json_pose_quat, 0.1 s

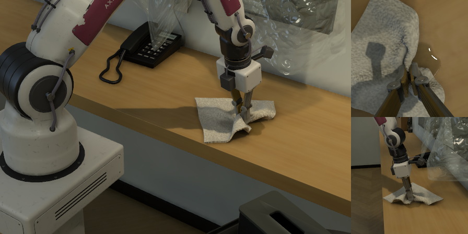R 540 -191 776, 22 -6 -97, -25 -97 0, 4. Camera -637 -726 1587, 71 45 -54, 55 -84 3
{"arm": {"position": [0.540, -0.191, 0.776], "rotation": [0.015, 0.985, -0.128, 0.115], "gripper": 0.004}}

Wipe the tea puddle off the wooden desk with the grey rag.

{"arm": {"position": [0.522, -0.215, 0.774], "rotation": [0.012, 0.986, -0.129, 0.105], "gripper": 0.000}}
